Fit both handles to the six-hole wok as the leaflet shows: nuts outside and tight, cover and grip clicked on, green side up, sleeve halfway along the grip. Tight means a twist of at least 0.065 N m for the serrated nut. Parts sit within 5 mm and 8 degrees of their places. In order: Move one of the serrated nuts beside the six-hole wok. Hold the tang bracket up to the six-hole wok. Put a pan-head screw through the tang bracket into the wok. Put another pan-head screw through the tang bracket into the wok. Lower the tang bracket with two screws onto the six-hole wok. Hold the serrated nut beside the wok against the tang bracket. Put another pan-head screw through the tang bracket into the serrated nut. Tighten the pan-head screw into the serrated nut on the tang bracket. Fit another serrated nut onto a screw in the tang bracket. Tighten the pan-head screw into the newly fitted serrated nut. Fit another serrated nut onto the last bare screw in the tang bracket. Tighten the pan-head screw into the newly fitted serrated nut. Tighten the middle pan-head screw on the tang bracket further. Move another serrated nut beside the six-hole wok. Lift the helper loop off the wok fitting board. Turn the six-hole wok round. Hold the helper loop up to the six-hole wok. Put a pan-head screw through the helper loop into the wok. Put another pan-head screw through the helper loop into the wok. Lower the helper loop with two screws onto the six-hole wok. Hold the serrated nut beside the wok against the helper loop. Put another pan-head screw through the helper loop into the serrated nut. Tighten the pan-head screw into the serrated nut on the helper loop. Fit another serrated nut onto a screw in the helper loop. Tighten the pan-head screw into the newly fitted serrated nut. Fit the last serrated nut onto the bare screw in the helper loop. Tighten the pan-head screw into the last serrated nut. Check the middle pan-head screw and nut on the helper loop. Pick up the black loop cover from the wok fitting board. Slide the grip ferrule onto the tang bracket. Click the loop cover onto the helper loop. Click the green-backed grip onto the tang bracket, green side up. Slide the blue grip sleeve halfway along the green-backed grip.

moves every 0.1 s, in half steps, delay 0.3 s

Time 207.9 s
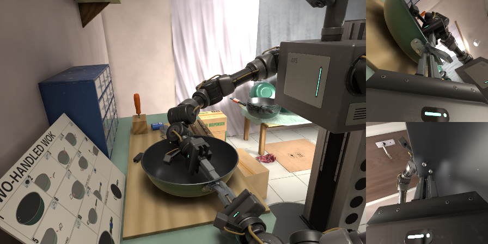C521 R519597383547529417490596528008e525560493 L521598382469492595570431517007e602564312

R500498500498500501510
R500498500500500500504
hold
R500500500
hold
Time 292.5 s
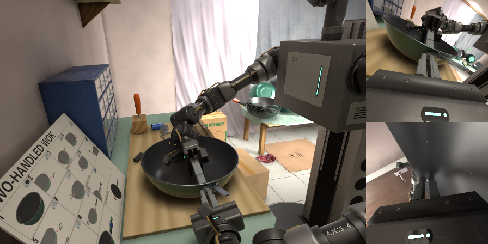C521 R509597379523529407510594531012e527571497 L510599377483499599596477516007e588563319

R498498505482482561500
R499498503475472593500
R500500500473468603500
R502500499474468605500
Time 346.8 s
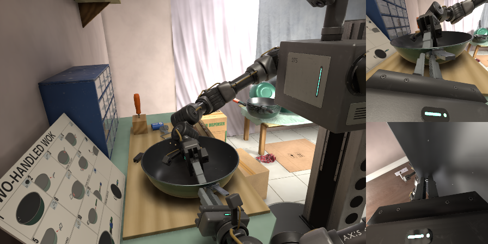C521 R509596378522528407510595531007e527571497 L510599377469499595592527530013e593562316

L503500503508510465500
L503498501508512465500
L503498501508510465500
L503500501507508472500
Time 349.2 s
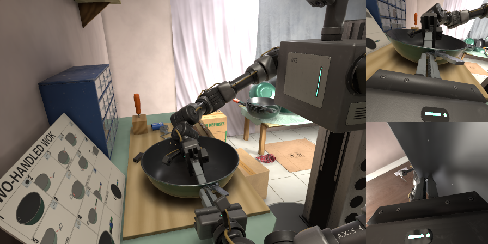C521 R509596378523528407510595531007e527571497 L510599377473500596596511526007e592562317

L500498500496496515500
L498498501493492528500
L498498501491490533500
L498498501492490535500
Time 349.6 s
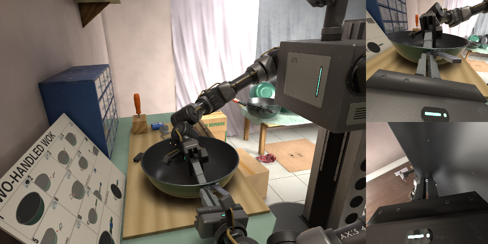C521 R509596378522528407510595531007e527571497 L510599377472500596595517528007e593562316

L498498501492490535500
L500498500492490535500
L500498500491490533500
L498498501491490533500
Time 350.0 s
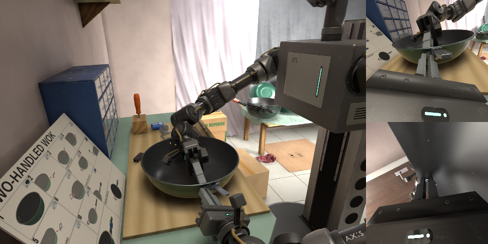C521 R509596378522528407510595531008e527571497 L509599377465498594586539533007e594562315

L498498501492490535500
L498498501491490533500
L501498502494494520500
L501498502497498508500
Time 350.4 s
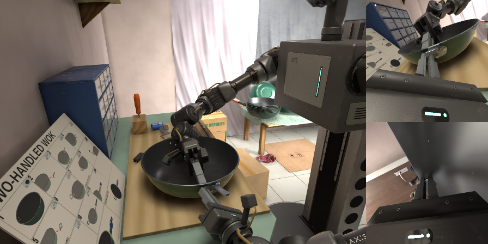C521 R509596378522528407510595531007e527571497 L509598376460494591572559536007e596563315

hold
hold
hold
hold
hold
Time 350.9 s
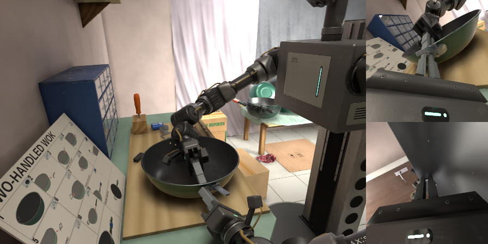C521 R509596378522528407510595531007e527571497 L509598376457492590563569536007e596564315

L502500504
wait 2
L499500503501500502510
L499500503501500502506
hold
L501498502498500501500
L501498502499502498500
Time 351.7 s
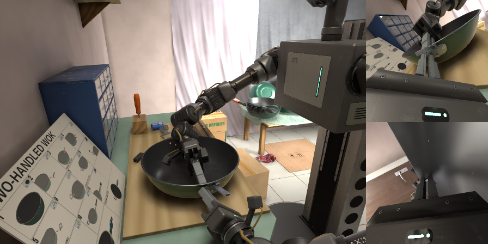C521 R509597378522528407510595531007e527571497 L509598376457492590563569537007e596564315

L503498501502504486500
L503500501506508475500
L501500502509510467500
L501500502508510465500
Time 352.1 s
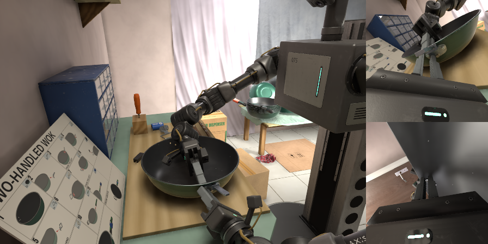C521 R509596378522528407510595531007e527571497 L509598377457492590563569536016e596564315

L503500501508510465500
L503500501508510465500
L503500501508512465500
L501500502509512467500
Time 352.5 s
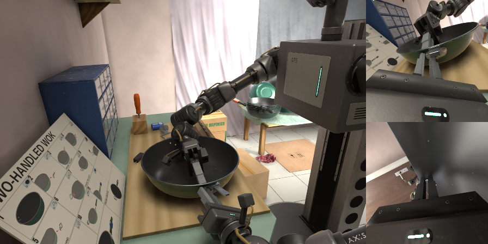C521 R509596378522528407510595531007e527571497 L509598377462497593580550534013e595563315

L501500502509510467500
L503500501508510465500
L503500501508510465500
L503500503508510465500
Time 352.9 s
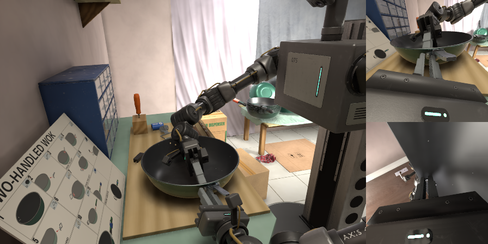C521 R509596378522528407510594531007e527571497 L509599377469499595591530530013e593562315

L503500503508510465500
L503498501509510467500
L503498501509510467500
L503498501507510468500
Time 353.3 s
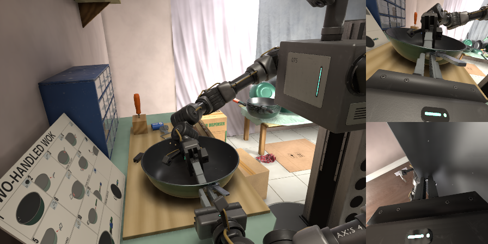C521 R509596378522528407510594531007e527571497 L510599377476500597597501524013e591562317

L501498502506508480500
L501500502
hold
hold
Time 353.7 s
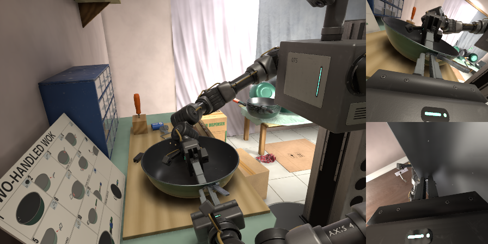C521 R509596378522528407510595531007e527571497 L510599377483500599596478517013e589563318

L500498500498500501487
hold
hold
hold
hold
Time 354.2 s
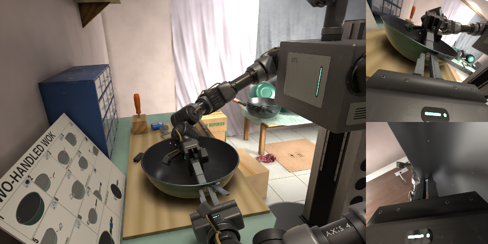C521 R509596378522528407510595531007e527571497 L510599377484499599596477516013e588563319

L501502502498496510500
L501502502494492520500
L499500503493492528500
L499500503491492528500
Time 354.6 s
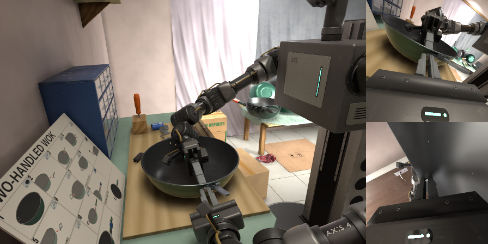C521 R509597378522528407510594531007e527571497 L510598377484499599596477516008e588563319

L498500501491492528500
L498500501491492528500
L498500501491492528500
L498500501493492528500
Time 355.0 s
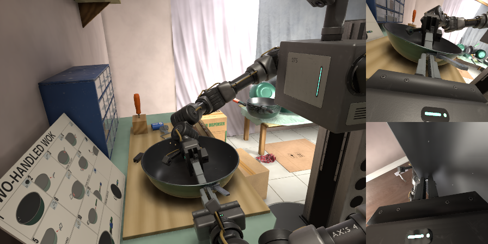C521 R509597378522529407510594531007e527571497 L510599377479500598597491521008e590562317

L499500503495494518500
hold
hold
R501500502500500500500
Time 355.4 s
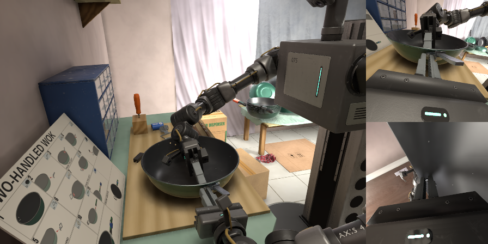C521 R509597378522529407510595531007e527571497 L510599377473500596595513527008e592562316

hold
hold
R500498500
R501500502500500500500
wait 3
R500500500500500500510 L499500503501500502510
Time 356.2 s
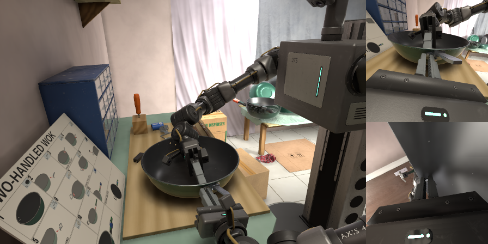C521 R509597378522529407509595531007e527571497 L510599377472500596595516528008e593562316

R500500500500500500505 L499500503501500502506
hold
L500498500
hold
hold
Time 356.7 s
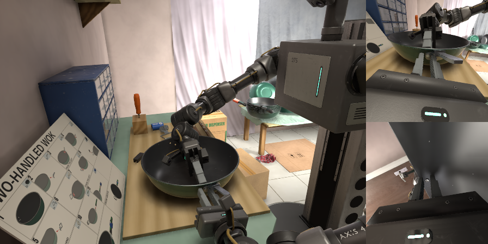C521 R509597378522529407509595531016e527571497 L510599377472499596595517528014e592562316

hold
hold
hold
hold
R501500502499500498500
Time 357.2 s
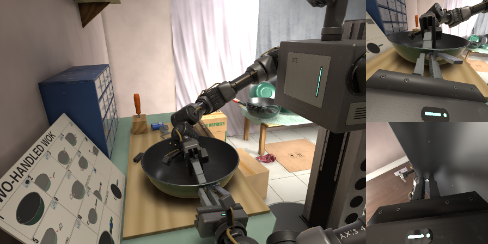C521 R509597378522529407509595531012e527571497 L510599377472499596595517528014e592562316

R501502502500500496500 L501498497
hold
hold
hold
